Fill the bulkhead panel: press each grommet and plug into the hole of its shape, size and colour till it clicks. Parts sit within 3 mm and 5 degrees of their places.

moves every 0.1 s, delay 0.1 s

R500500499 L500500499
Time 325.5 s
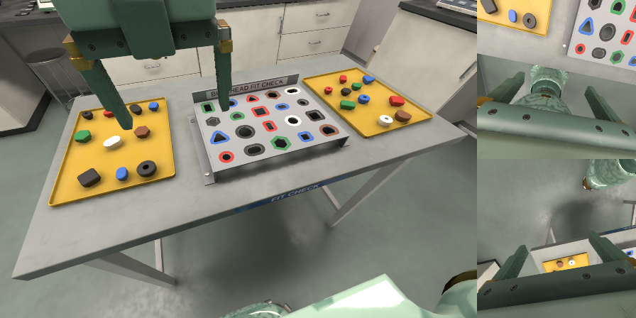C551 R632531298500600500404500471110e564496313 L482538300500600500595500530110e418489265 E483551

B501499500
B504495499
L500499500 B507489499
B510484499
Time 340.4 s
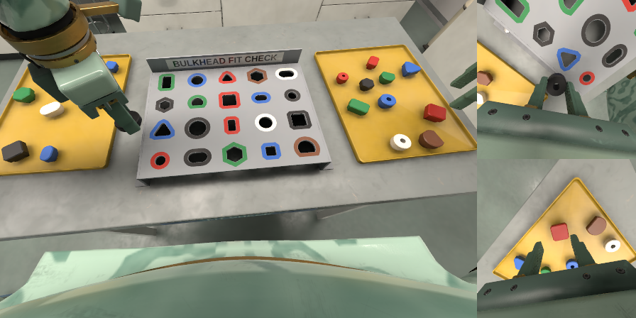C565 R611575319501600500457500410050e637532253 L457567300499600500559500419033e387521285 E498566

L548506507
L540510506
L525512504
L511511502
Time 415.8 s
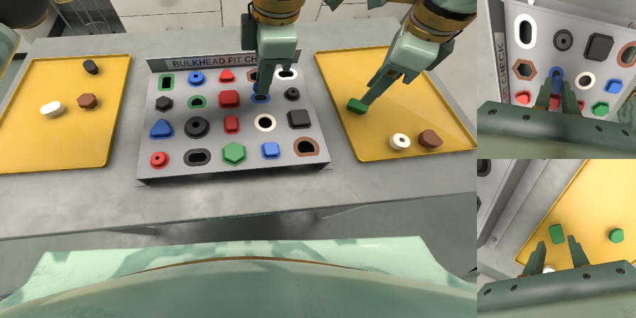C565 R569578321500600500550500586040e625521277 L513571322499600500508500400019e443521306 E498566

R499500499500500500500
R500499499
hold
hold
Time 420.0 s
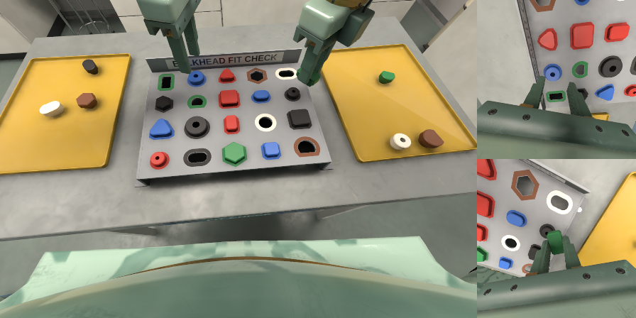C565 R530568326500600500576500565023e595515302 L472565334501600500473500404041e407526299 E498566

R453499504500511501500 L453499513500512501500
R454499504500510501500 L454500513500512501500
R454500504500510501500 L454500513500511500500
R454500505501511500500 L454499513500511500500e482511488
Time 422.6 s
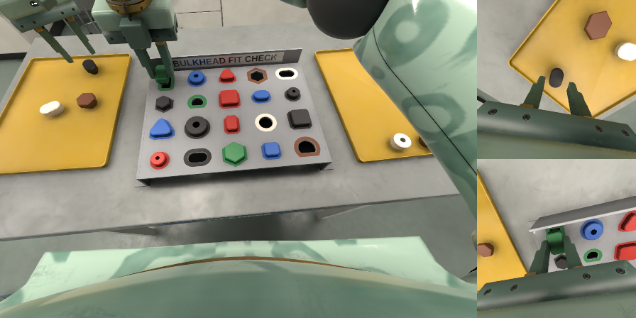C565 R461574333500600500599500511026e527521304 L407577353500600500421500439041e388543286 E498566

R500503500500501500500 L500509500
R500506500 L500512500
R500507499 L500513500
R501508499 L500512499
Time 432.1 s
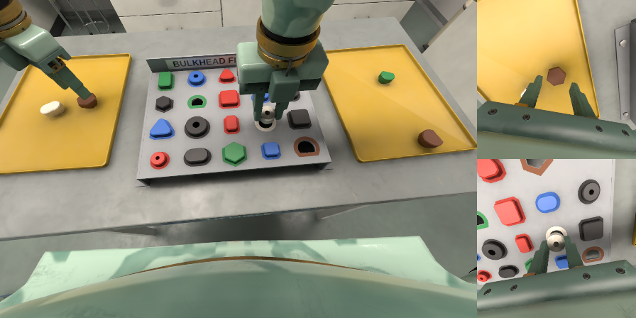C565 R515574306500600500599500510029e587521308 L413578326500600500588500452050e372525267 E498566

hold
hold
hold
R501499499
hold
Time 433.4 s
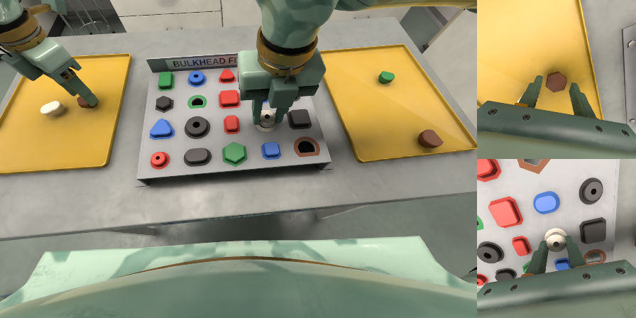C565 R515577306500600500599500510033e587523308 L414584327500600499587500451050e372528267 E498566

R500511500 L500504500
R500512500 L500502500500500500460
R500508500 L500501501500500500460
R501503499 L500500501500500500460
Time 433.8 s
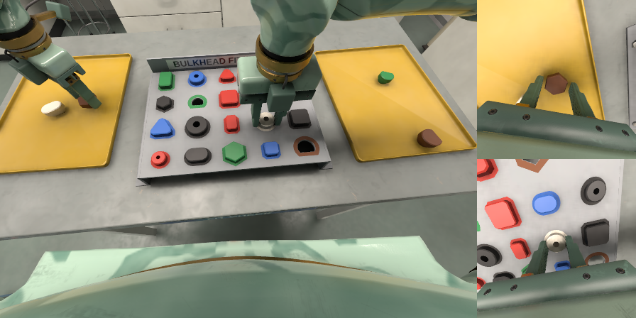C565 R515579306500600501599500510033e587524308 L413586327500600500587500451035e372529268 E498566

R501499499 L500500500500500500490
R501496499 L500500500500500500490
R500495499 L500500500501500500490
L500500499501500500490
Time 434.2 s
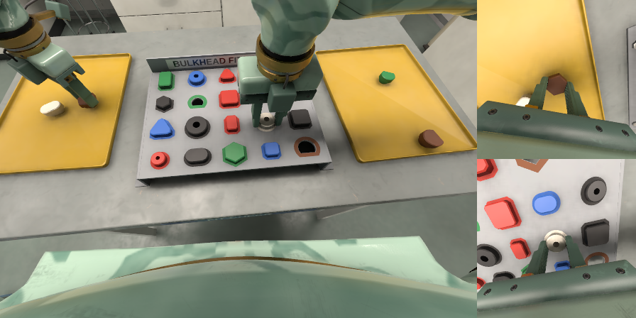C565 R515579306500600500599500510033e587524308 L414585326500600499587500451032e372529267 E498566

hold
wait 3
R501495499500500501511
hold
hold
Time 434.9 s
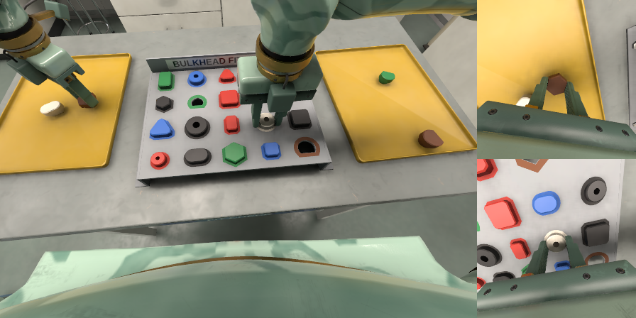C565 R515578306500600500599500510043e587524308 L413585326500600500587500451031e372529267 E498566

L500500500
R500496500 L500494500
R500488500 L501483500
R509483498500499499500 L507471500500499500500
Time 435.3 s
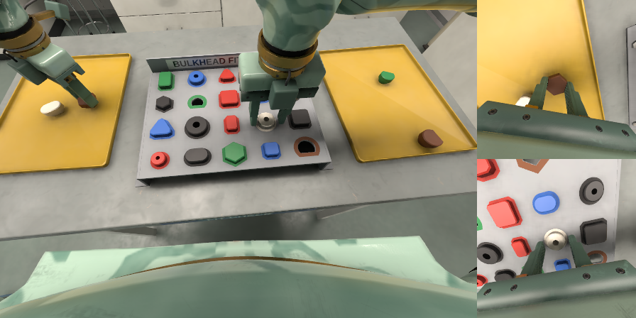C565 R515577306499600500599501510044e587523307 L413585326500600500587500451031e372528267 E498566

R524483497500498500500 L515462501500496500500
R537487497500498500500 L527464503500494500500
R543494497500498500500 L541475505500493500500
R544498497500497500503 L549487506500492500500
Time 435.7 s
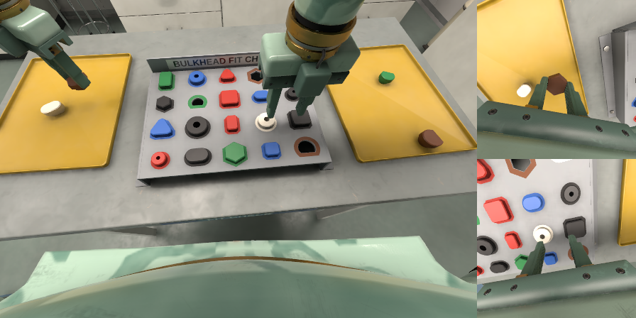C565 R525570305500600500599500512044e597519303 L420570327500600500590500456031e375521271 E498566

R544500497500496499500 L552494506500491500500
R544500497500497499500 L553498505500491500500
R544499497500497499500 L554500505500492500500
R544500496500497499500 L554500506500492499500
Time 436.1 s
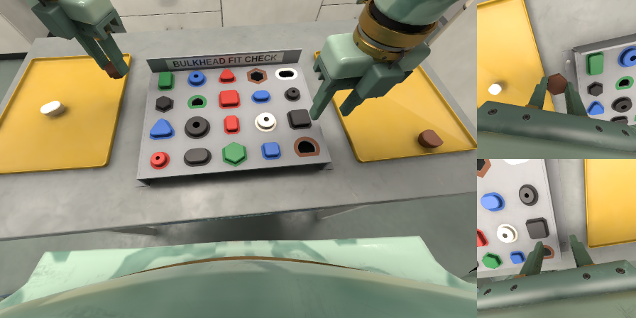C565 R544570304499600500599501517047e615520290 L443567330499600500595500468031e388515284 E498566

R544500496500497499500 L553499506501491499500
R544499497500497500500 L553499506501491499500
R544499497500497500500 L553500506501492500500
R545499497501497499500 L554500506500492500500
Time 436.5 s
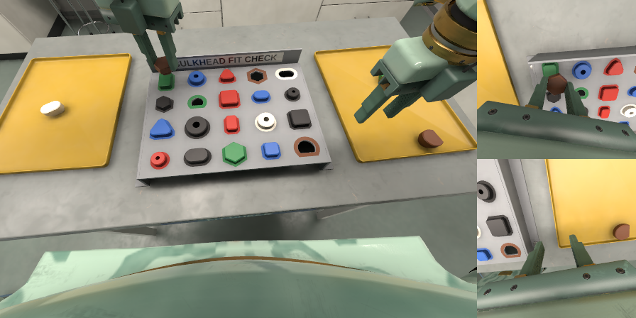C565 R563570302499600500598501522047e629523273 L467567333500600500598500481031e405510295 E498566

R545500496500497499500 L554499506501492499500
R544500496500497499500 L553499506501491499500
R543501497500497499500 L552500506501491499500
R542506497500497499500 L550503506501492499500
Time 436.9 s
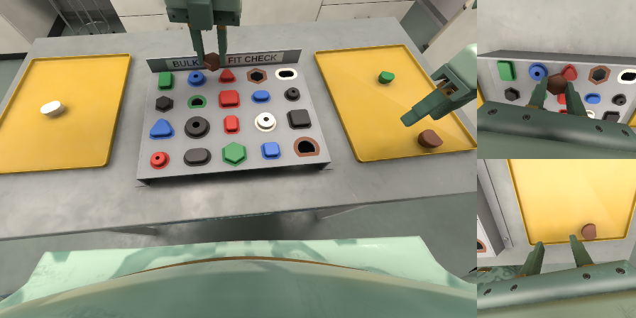C565 R583570301499600500596501527047e637528254 L491567335499600499600501494031e427508302 E498566

R539515497500497499500 L544507506501492500500
R529519498500497499500 L532510504501492500500
R514518499500498499500 L517512502501494499500
R504512500 L506509501500497499500
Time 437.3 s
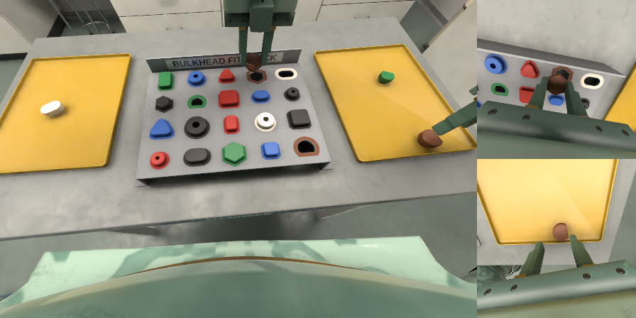C565 R599576300499600500595501532047e639533241 L510570338499600500600501507031e446509304 E498566

R500504500 L500504501500499499500
hold
hold
L500499499
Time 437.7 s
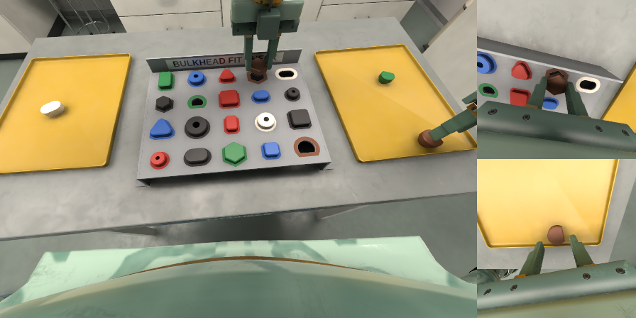C565 R601579300500600500595501532047e639534240 L512572338500600500599500510033e447511304 E498566

hold
hold
R499500500
hold
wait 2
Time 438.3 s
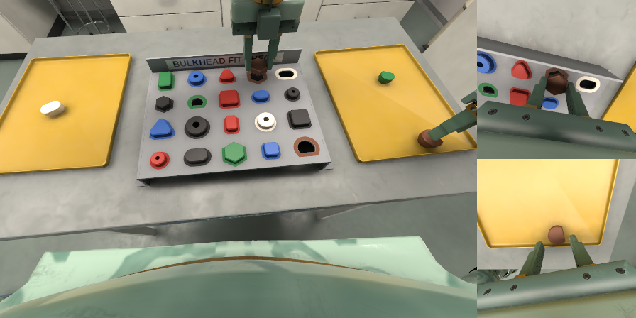C565 R600579300500600500595500532047e639534240 L512572338500600500600500510035e448511304 E498566

R499504499 L500502500
R498509500 L500505499500501500500
R499512500 L500507499
R500513500 L499507500
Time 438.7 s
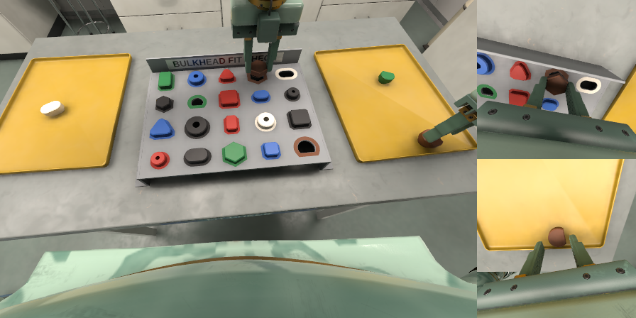C565 R600582300500600500595500532047e639534240 L512574338500600500600500509035e448512304 E498566

R500511499 L499508500
R500508499 L500510499
R500504500 L500512499
R500501500500500500460 L500511499
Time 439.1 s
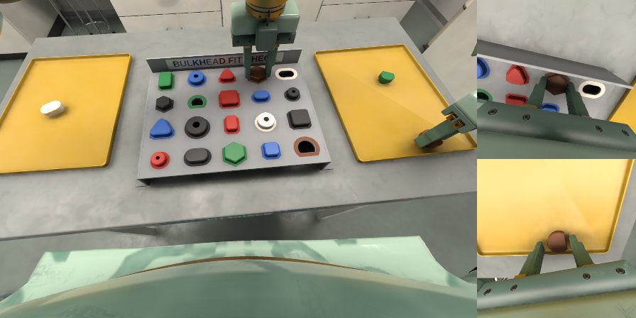C565 R600586300500600500595500532047e639534240 L512578338500600500600500509035e447514305 E498566

R500501500500500500460 L500507499
R500501501500500500460 L500503499
R500501500500500500490 L501499499
R500501500501500500490 L501496499
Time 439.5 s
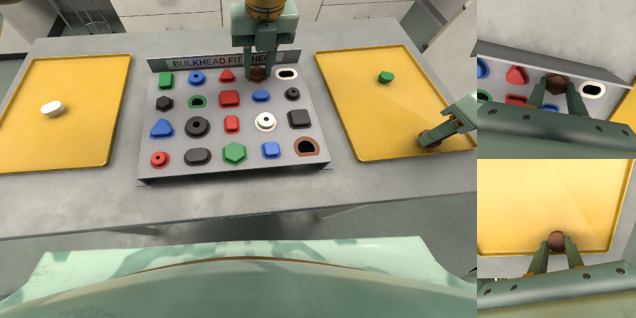C565 R600586300500600499595500532029e640534240 L511577338501600500600499509035e447514305 E498566

R500501500501500500490
R500501500500500500490
hold
hold
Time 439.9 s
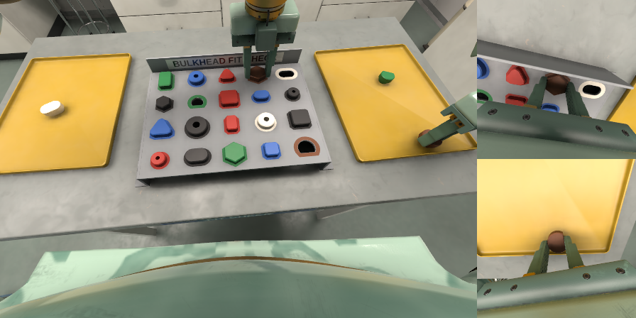C565 R600586300500600499595500532029e639534240 L512577338501600500600499509035e447514305 E498566

hold
hold
L501495499500500501510
hold
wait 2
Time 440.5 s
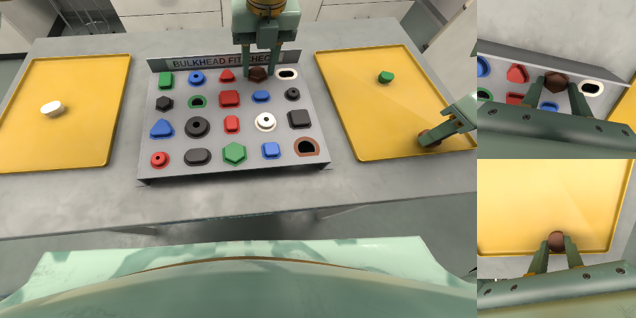C565 R600586300500600500595500532029e639534240 L512576338500600500600500509045e448513305 E498566

R500495499 L499497500
R499484499 L499488500
R497476499501502500500 L491482498
R494475499500507500500 L477482496500499500500
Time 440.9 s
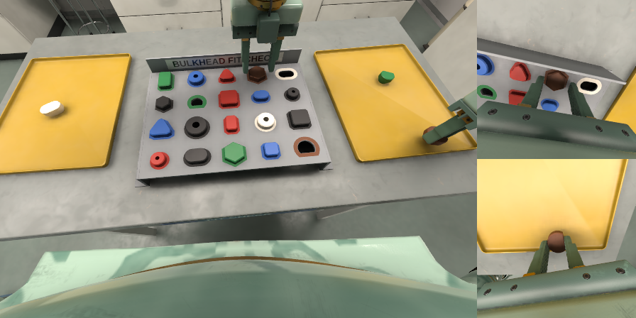C565 R600582300500600500595500531029e639534240 L511573338500600500600500509045e448512304 E498566

R490476499500511500500 L466487494500498500500
R487478500500515500500 L461493494500497500500
R484481499500517500500 L459497493500497500511
R480485499500517500500 L458499493500497500500
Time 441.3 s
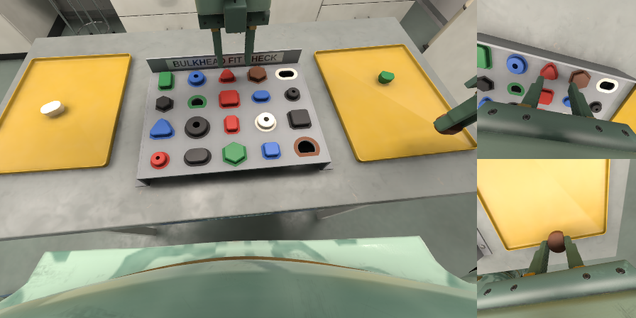C565 R595572300500600501599500513029e639532244 L496568336500600501599500512046e434507303 E498566

R477490499500517501500 L458500493499497501500
R475494499499518501500 L458500494499497501500
R475497499500518501500 L459500493500497500500
R474499498500517500500 L459500493500497500500
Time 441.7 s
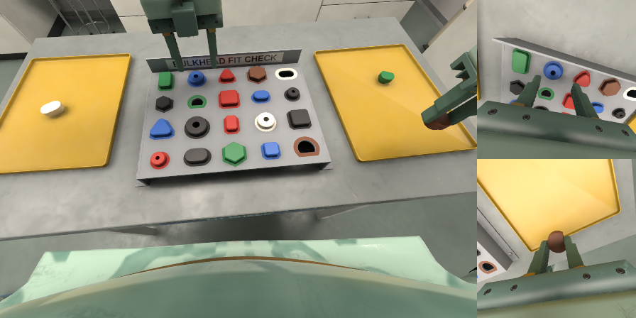C565 R585568300500600500599500485029e637529252 L478568333500600501599500517056e417506298 E498566

R474499497500517500500 L459500493499497501500
R475500498500518501500 L459500494499497501500
R475500498500518501500 L460499494500497500500
R474500497500517501500e491484520 L460499493500497500500
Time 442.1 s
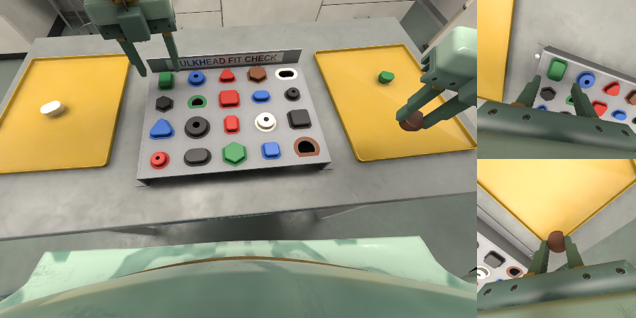C565 R574568299500600500591500459029e635527261 L459568330500600500598500522056e401506291 E498566

R474499497500517501500 L459500493499497500500
R475498497500518501500 L459500493499497500500
R475500496499518501500 L460499494500498501500
R474500496500518500500 L459500494500497501500
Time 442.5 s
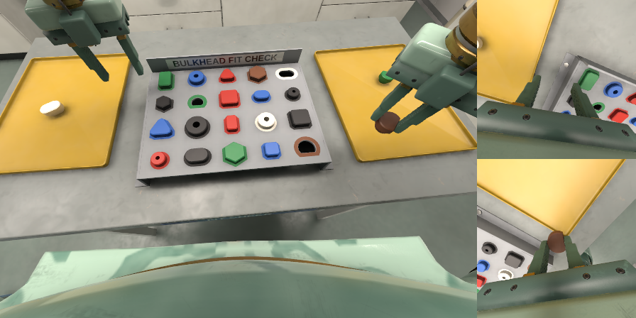C565 R562568298500600500577500436029e630522270 L441568327500600500597500526056e387509281 E498566

R475500495500517500500 L460500493500497500500
R475499495500517501500 L460499493500497500500
R475499495499518501500 L460499494500497501500
R475500496499518501500 L459500494499497501500
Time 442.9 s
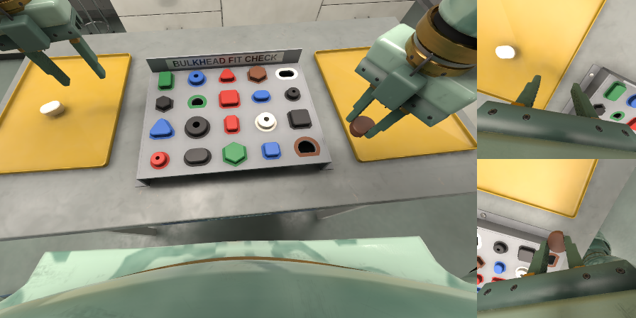C565 R551568296500600500558500418029e622520282 L423568325500600501595500530056e377513270 E498566

R475501496500518500500 L459501494499497500500
R475502495500518500500 L460502494500497500500
R475503494500518501500 L461507494500497501500
R477506494500517501500e478503518 L466515494500497501500
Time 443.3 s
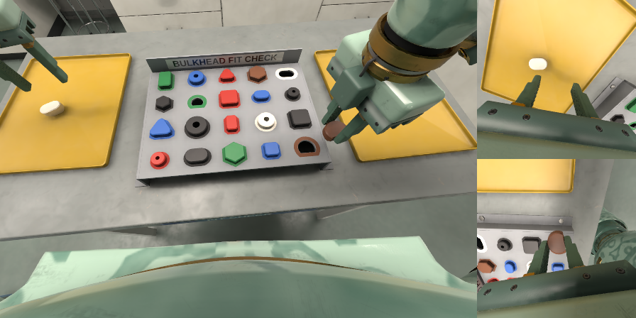C565 R540568294501600500533500405029e612520292 L405569322500600500594500535056e370518260 E498566

R482509496500515501500e482505514 L475519495
R488511497499512500500e488507510 L487518497500498500500
R495509499500508500500 L496512499
R499504499
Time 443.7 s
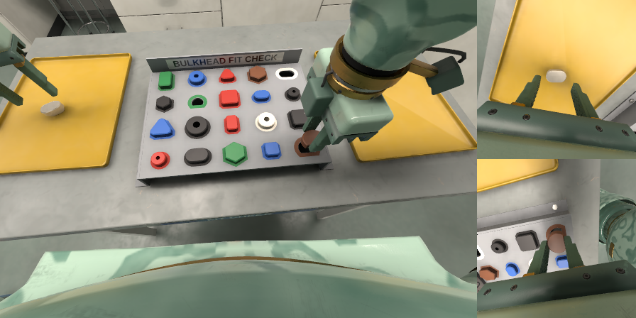C565 R533573293501600500512500401029e605523299 L396577321500600500593500538056e367523254 E498566

hold
hold
R500500500
R500501500 L500502500
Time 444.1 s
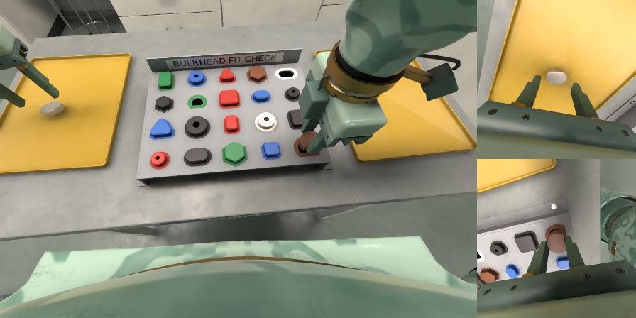C565 R533573292500600500511500401031e604523299 L395577321500600500593500538056e367523254 E498566

R501503499 L500506500
R501505499 L500511500
R500506500 L500514500
R500508500 L500513500
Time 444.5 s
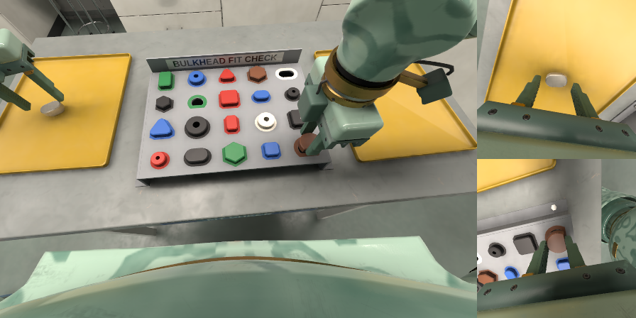C565 R533575292500600500511500401031e604524299 L395581321500600500593500538056e367524254 E498566

R500510499 L500510499
R500511499 L500505499
R500512499 L500502499
R500510499 L500501500500500500460
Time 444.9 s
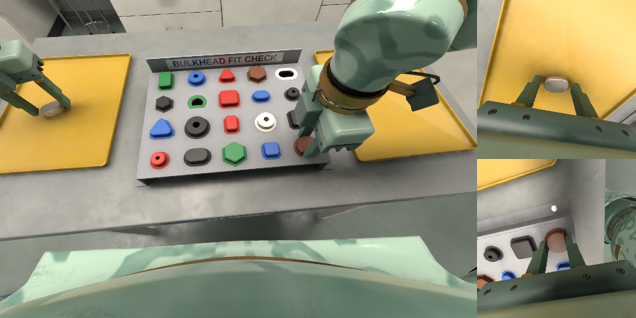C565 R533578293501600501511500401032e604526300 L395585321500600500593500538056e367526254 E498566

R500506499499500501500 L500501501500500500460
R500501499 L500500501500500500460
R500498499 L500500500
R500496499
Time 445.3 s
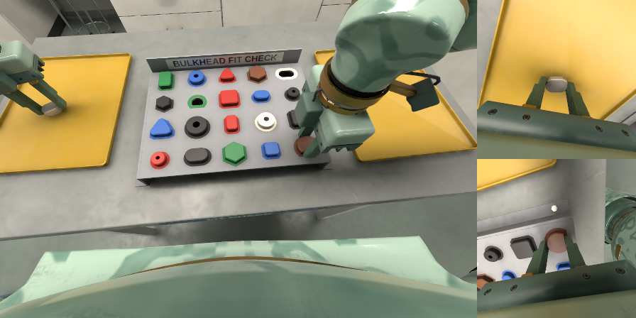C565 R533578293500600501511501401032e604526300 L395585321500600500593500538036e367526254 E498566

hold
hold
R500496499499500500510
hold
hold
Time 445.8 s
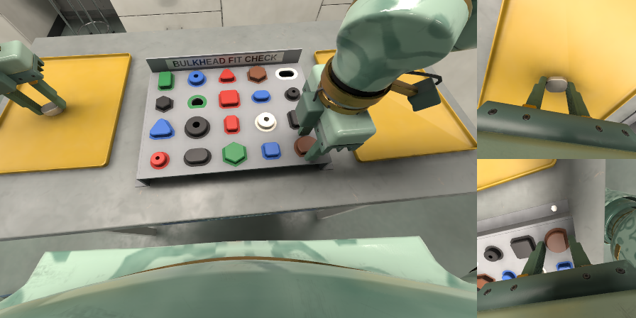C565 R533578293500600500511500401042e604526299 L395585321500600500593500538036e367526254 E498566

hold
R500496499 L501494500
R500488499 L502483500
R505483503500501500500 L507471500500501500500
